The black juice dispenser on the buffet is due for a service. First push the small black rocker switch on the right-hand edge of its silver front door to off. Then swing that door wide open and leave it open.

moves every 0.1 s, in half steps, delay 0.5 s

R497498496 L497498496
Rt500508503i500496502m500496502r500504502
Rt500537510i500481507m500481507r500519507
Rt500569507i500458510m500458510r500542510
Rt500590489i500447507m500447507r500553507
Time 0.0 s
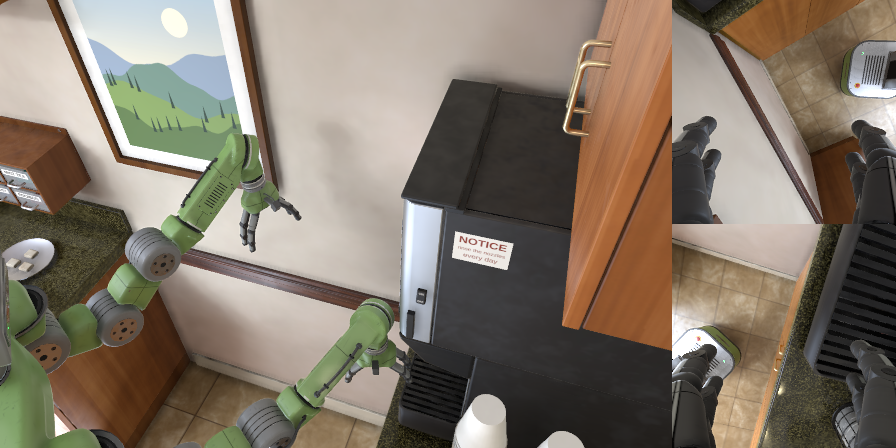C544 R506793421505599512600495494126t518426647i518574647m482574647r482426647e446762371 L441744500513599499423509436126t518574647i518426647m482426647r482574647e381716454

Rt500577476i500451502m500451502r500549502
R496498498t500544479i500470499m500470499r500530499
Rt500520487i500490499m500493500r500507500
Rt499515489i500482497m500498499r500502499
Rt495506494i500471488m500495492r500505492
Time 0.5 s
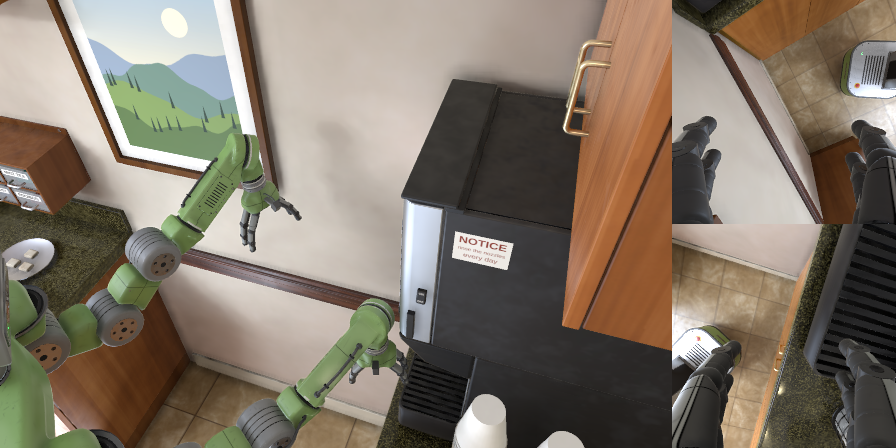C544 R506793421505599512600496494055t518477657i518548655m482548655r482452655e446762371 L441744500513599498423509436126t518574647i518426647m482426647r482574647e381716454

Rt488490500i500472473m500489474r500511474
Rt486483501i500482457m500498459r500502459
Rt487479502i500488458m500503463r500497463
Rt494488501i500495472m500505475r500495475
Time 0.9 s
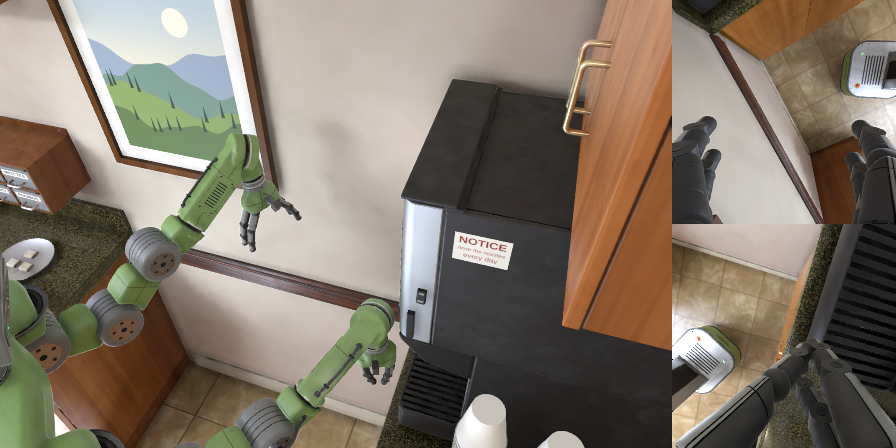C544 R506793421505599512600496494000t518522644i518531658m482513656r482487656e446762371 L441744500513599498423509436126t518574647i518426647m482426647r482574647e381716454

Rt496493500i500505493m500502491r500498491
Ri500502497m500503497r500497497
Rt499499500i500501497m500502498r500498498
R489490495502494496500 L493502501501502498500
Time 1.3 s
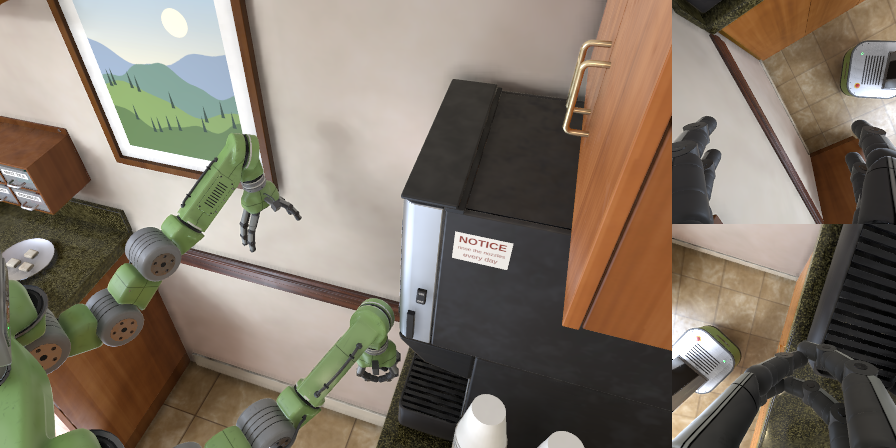C544 R506793421505599512600496494000t505509645i518510628m482506626r482494626e446762371 L441744500513599498423509436126t518574647i518426647m482426647r482574647e381716454

R478476490504484491500 L488508507501504498500
R467460482505472485500i500500499m500500499r500500499 L481516515502508496500
R456442476508460479500t501501500i500499499 L474522521502514492500
R449428471507450472500 L466528528503518490500
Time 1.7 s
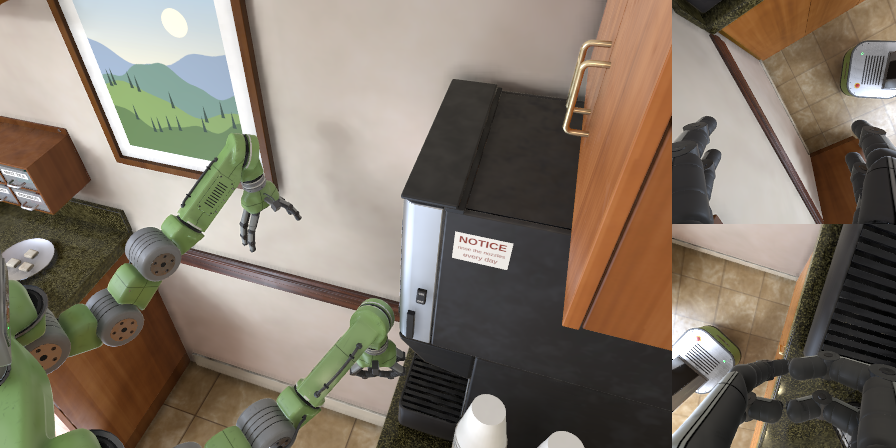C544 R506793421505599512600496494000t500498646i518512611m482511610r482489610e446762371 L441744500513599498423509436126t518574647i518426647m482426647r482574647e381716454

R448416466506442465500t501502500 L460532532504518491500
R452408461504438460500t500500501 L457534535505520489500
R459406460502440459500 L456534532505522489500e466542515
R470406461498440457500e482486482 L453534528507522490500e463536509
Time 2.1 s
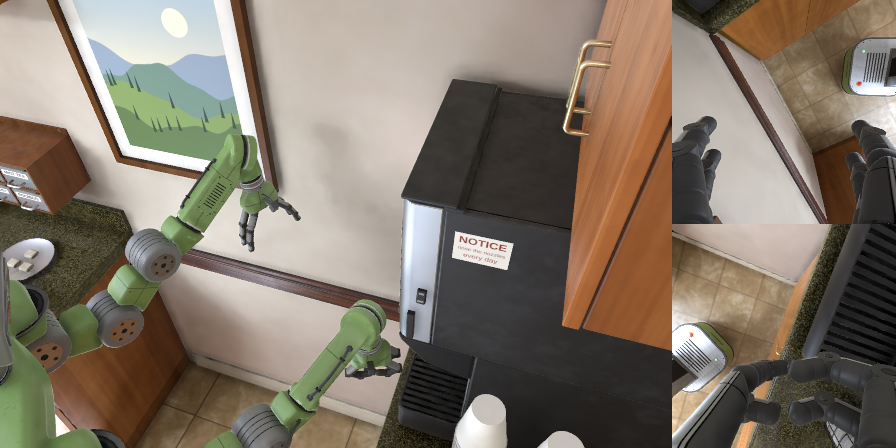C544 R502787419511598517599487509000t500499646i518512609m482511608r482489608e439764367 L439746503515599499421511440126t518574647i518426647m482426647r482574647e378720456

R479406461496442454500 L452532526508520488500
R490408462493444450500 L451532523508522488500
R497402461489446448500 L448528521511522487500
R504402460488450447500 L443530517512522488500
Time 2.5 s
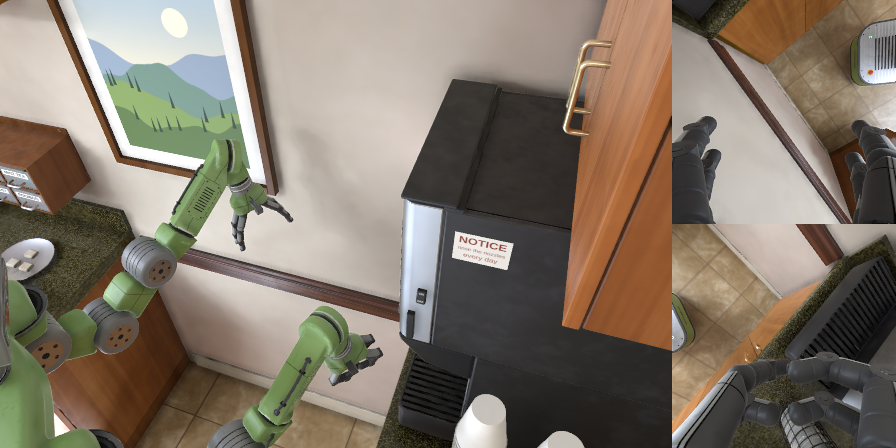C544 R492768412528591530579461547000t501500647i518511608m482511608r482489608e429764359 L431754510523597499414520453126t518574647i518426647m482426647r482574647e371730459

R508402460487452445500e501470474 L442526514514522489500
R519402460485454444500e509468476 L442524510514522489500
R529402458482458440500e529474481 L439522506516522490500e478522496
R538402458480462439500e521490493 L443520504515522492500e460536485
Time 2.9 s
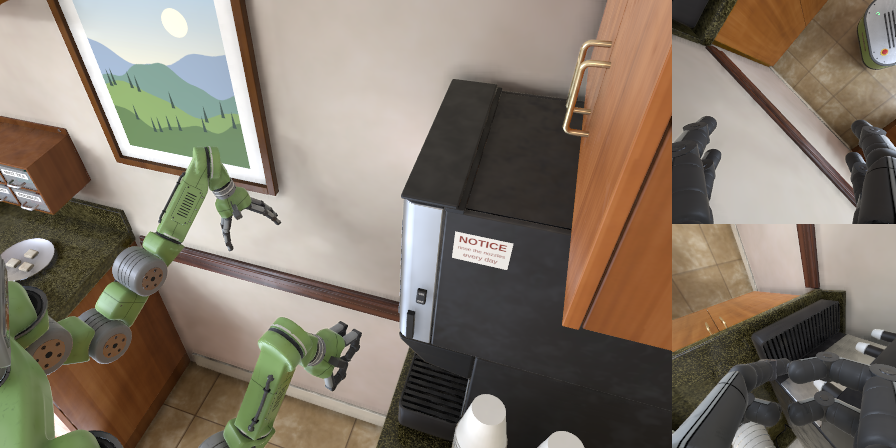C544 R488748405544580542535442574000t500500647i518511608m482511608r482489608e427762354 L421761516531595500410530469126t518574647i518426647m482426647r482574647e362740460

R547398458479464439500 L448514502516520490500e463536484
R548406461479470443500 L456512499512516493500
R546416464480476448500 L466506497511512496500
R543432472485482457500 L476504495508508497500
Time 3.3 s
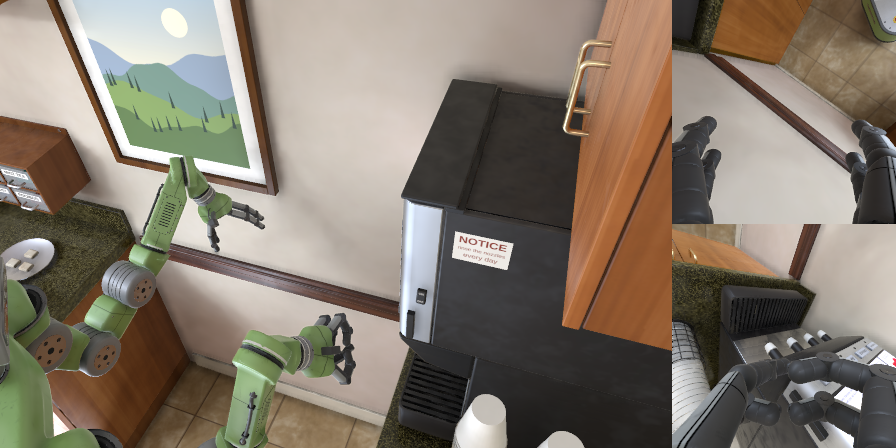C544 R492726397556564552483447583000t500500647i518511608m482511608r482489608e429755349 L409767520540592504409540488126t518574647i518426647m482426647r482574647e352749457

R536448475488488465500 L484502497505506498500
R526464484492492476500 L490500497503502499500
R516476490496496485500
R507486495498498490500
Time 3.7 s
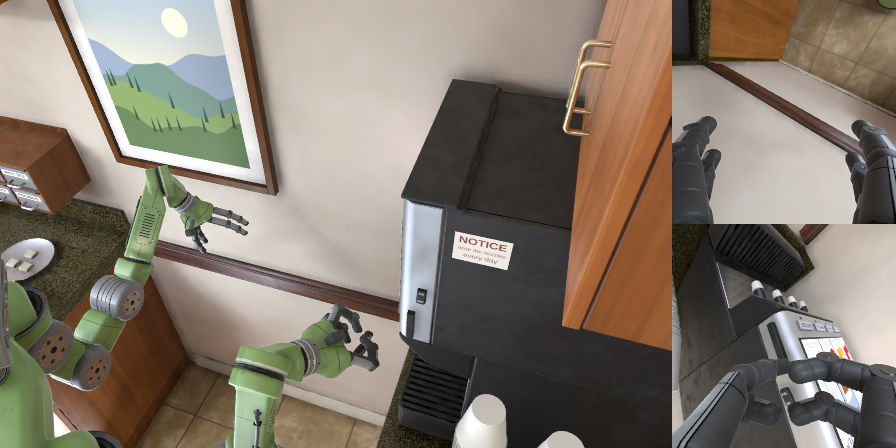C544 R503703389567544559442481579000t500500647i518511608m482511608r482489608e438748344 L398770521547588508412546506126t518574647i518426647m482426647r482574647e345755454

hold
hold
hold
hold
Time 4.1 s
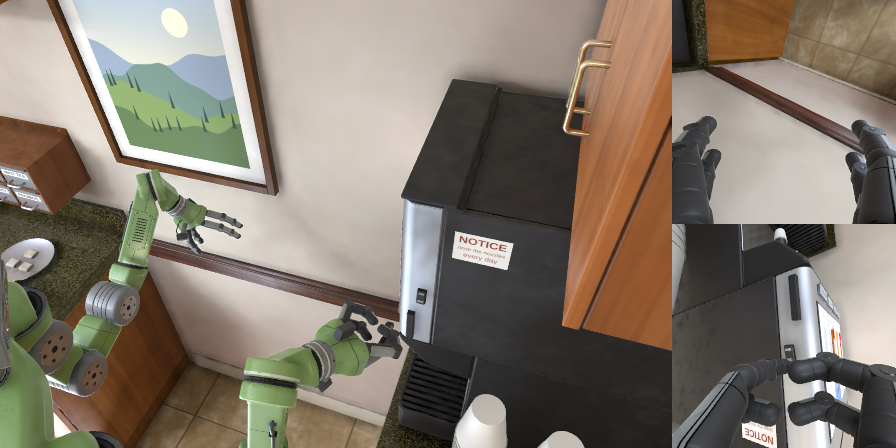C544 R510694385571535561435499576000t500500647i518511608m482511608r482489608e443745341 L396770520548587510412547510126t518574647i518426647m482426647r482574647e344757453

R497500496
R495500496 L497498496
R495498496
R497498496
hold
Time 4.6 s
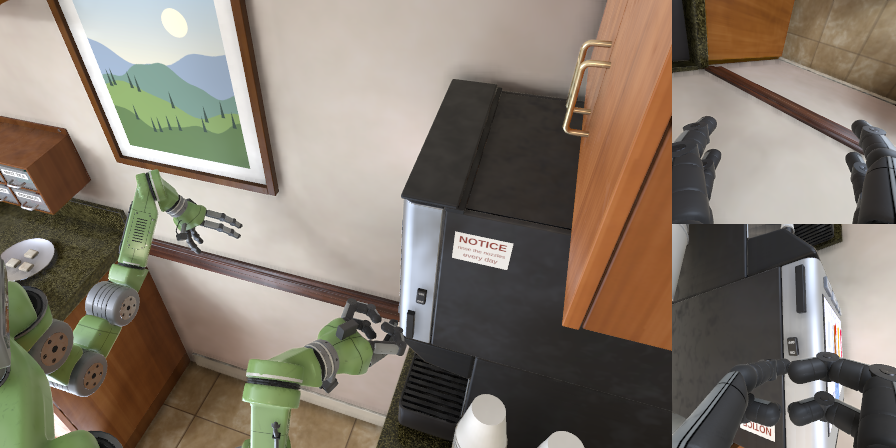C544 R510693385571534562434500576000t500500647i518511608m482511608r482489608e443745341 L396770520548587510412547509126t518574647i518426647m482426647r482574647e344757453

hold
R508502506
R518506513
R529512523
R538516532
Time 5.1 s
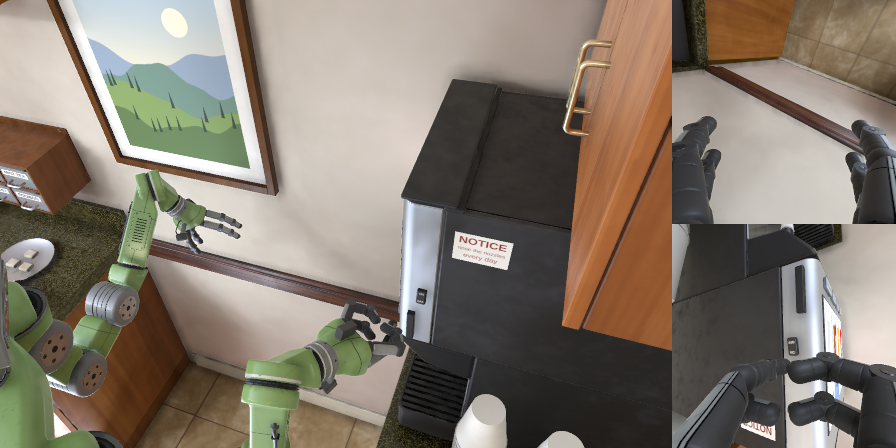C544 R510693385571534562434500576000t500500647i518511608m482511608r482489608e443745341 L396770520548587510412547509126t518574647i518426647m482426647r482574647e343757453

R536518535
R531516533
R522512528
R515510525
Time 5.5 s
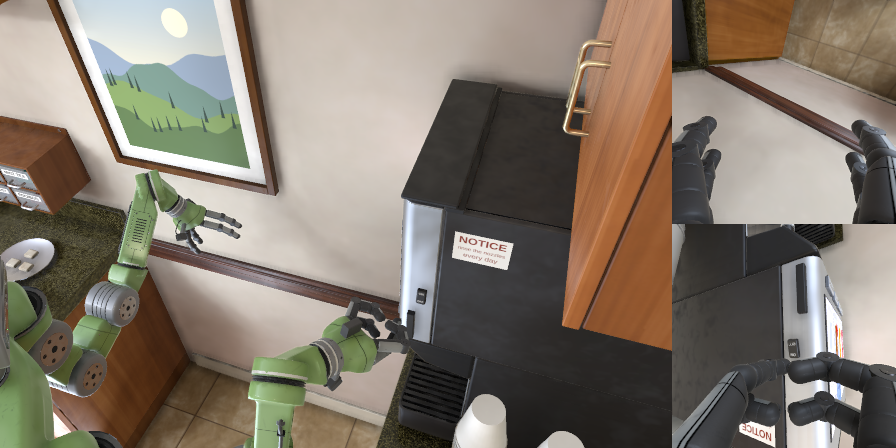C544 R514695388571534562434500575000t500500647i518511608m482511608r482489608e444746342 L396770520548587510412547509126t518574647i518426647m482426647r482574647e344757453

R509508522
R506510520 L497498496
R506514520
R507516523
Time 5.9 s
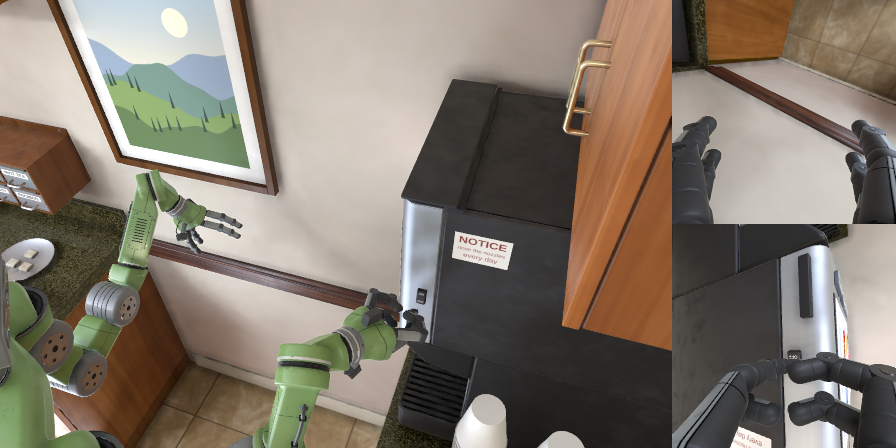C544 R521699396571535562434500575000t500500647i518511608m482511608r482489608e446747347 L396770520548587510412547509126t518574647i518426647m482426647r482574647e344757453

R507516521
R506508516t500501500
R506508516
R505506518
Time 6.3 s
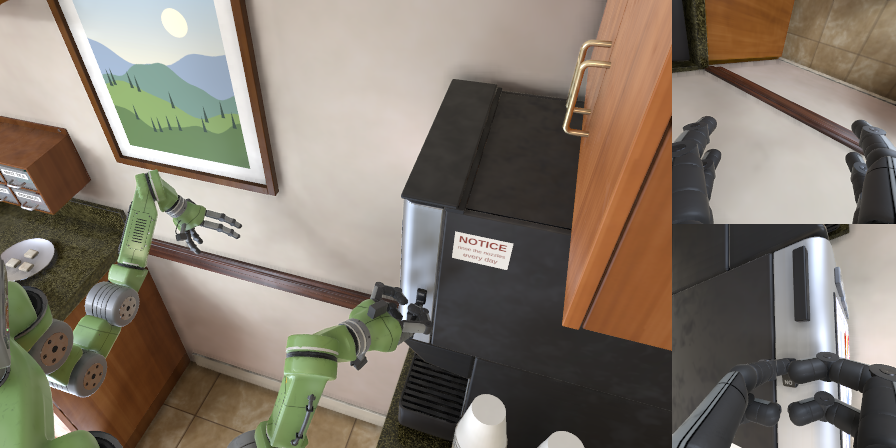C544 R523700399571534561435500576000t500499647i518511608m482511608r482489608e446748349 L395770520548587510412547510126t518574647i518426647m482426647r482574647e344757453

hold
R505506518t501502500
R504506515
R502504501
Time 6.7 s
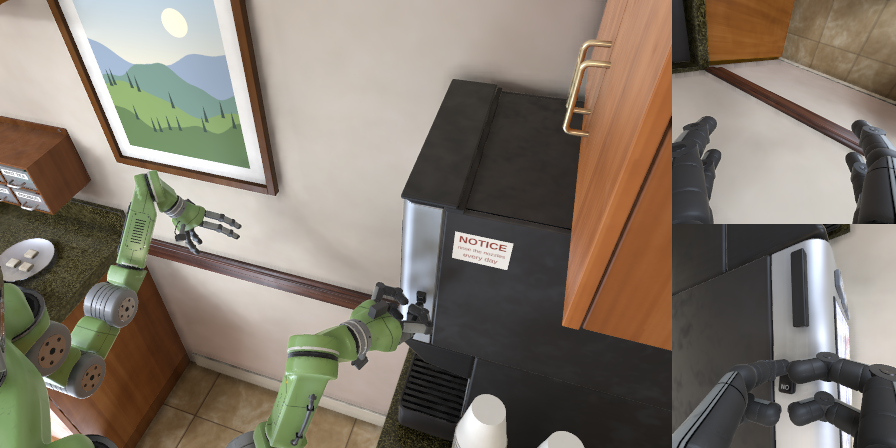C544 R523702400572533561435500576000t500499647i518511608m482511608r482489608e445749350 L395769519548587510412547510126t518574647i518426647m482426647r482574647e344757453

R499504488
R497510483500500500500t501502499
R495518482504502497500
R497530483505504494500t500499500
R501540489505504494500
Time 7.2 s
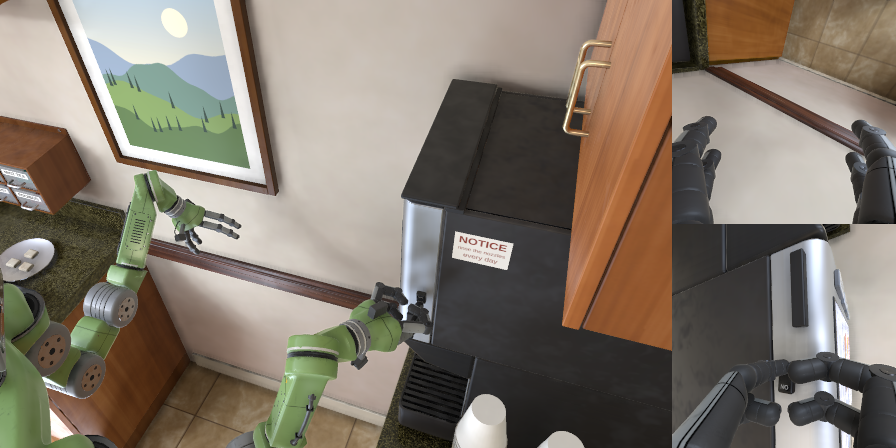C544 R523702400571534562435500576000t500500647i518511608m482511608r482489608e445749350 L395770520548587510412547509126t518574647i518426647m482426647r482574647e344757453

R505544504505502494500
R507542517504502495500
R504530524504502497500
R499518521
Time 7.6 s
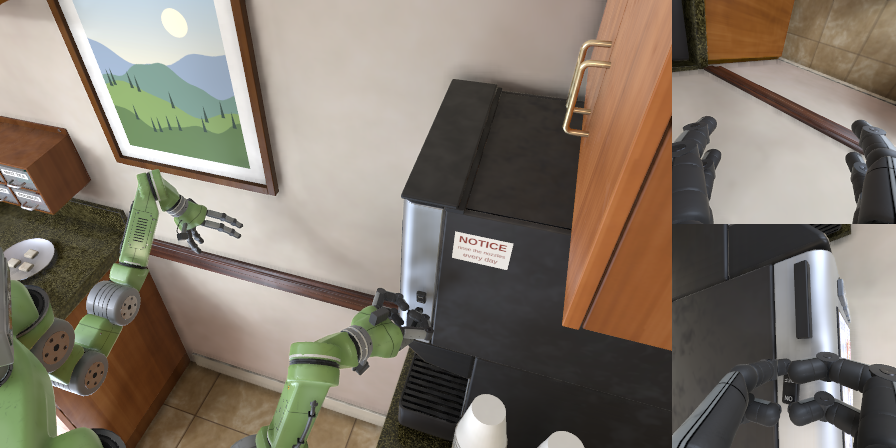C544 R523707399573531561436500577000t501501646i518511608m482511608r482489608e444755348 L396770520548587510412547510126t518574647i518426647m482426647r482574647e343757453

R492506512501500498500
R488502507
R484500510
R481498513500500500500
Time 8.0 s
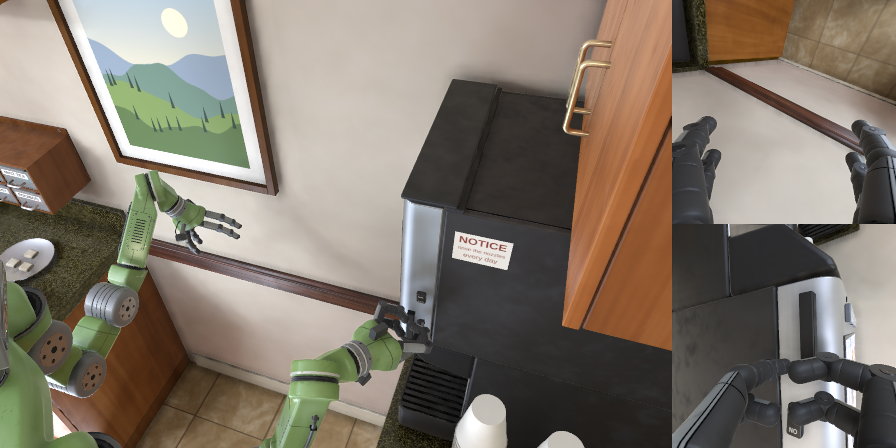C544 R525715402575526561437499578000t501500647i518511608m482511608r482489608e444766350 L396770520548587510412547509126t518574647i518426647m482426647r482574647e343757453

R478500514t500503499
R473500514500500500500t500505498
R468498516t500507498
R463498518503500499500t500508497
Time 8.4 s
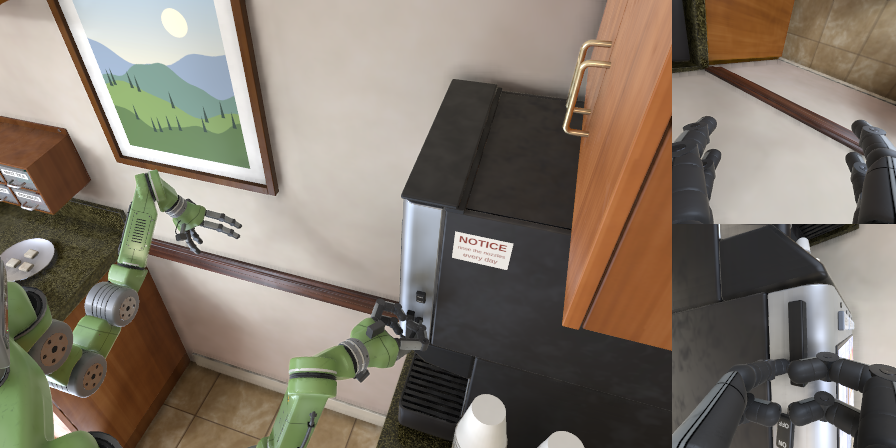C544 R523716403575526561437500578000t500498648i518511608m482511608r482489608e442768351 L395770520548587510412547510126t518574647i518426647m482426647r482574647e343757453

R453498519t500509497
R443498521504500500500t500510496
R432500527507502503500
R424502534511504505500t500506497
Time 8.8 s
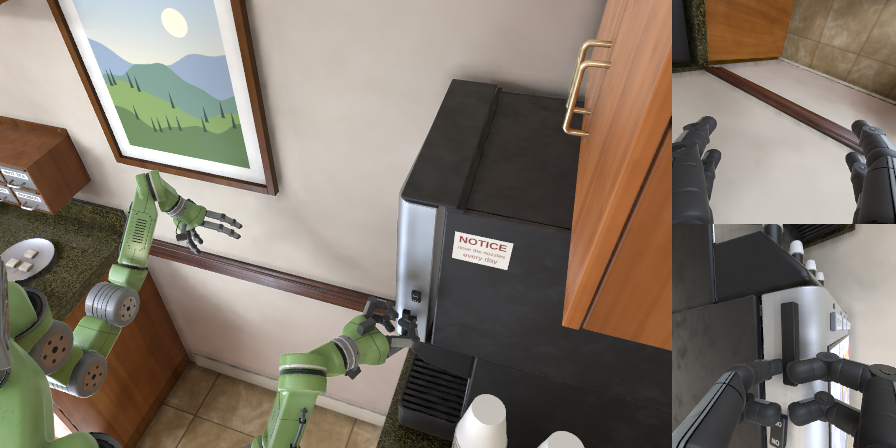C544 R517716405576525560438500579000t500495649i518511608m482511608r482489608e440769353 L396770520548587510412547510126t518574647i518426647m482426647r482574647e344757453

R420500541514504507500
R420500546514504507500
R422500551514506507500t501500500
R423500554516506508500 L497498496
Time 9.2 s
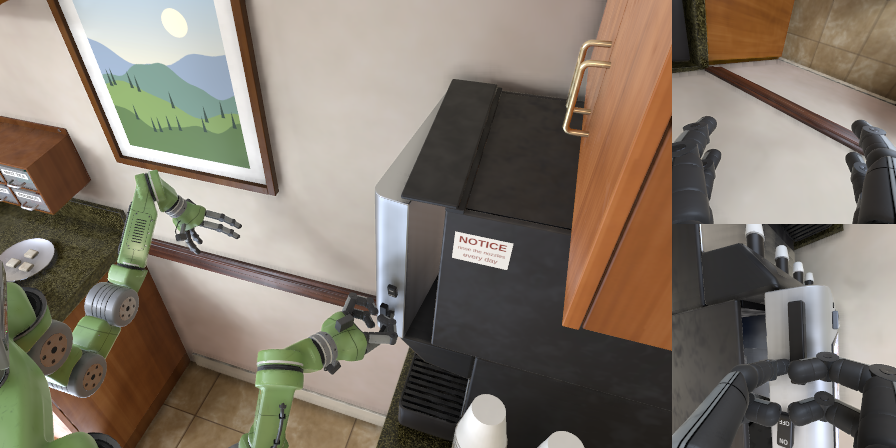C544 R507716408577524559439497580000t500502646i518511608m482511608r482489608e433772356 L395770520548587510412547509126t518574647i518426647m482426647r482574647e343757453

R426500557516506508500t500497501
R431502560516506508500t500496502
R434502564516504508500 L499498497
R437500567516504508500
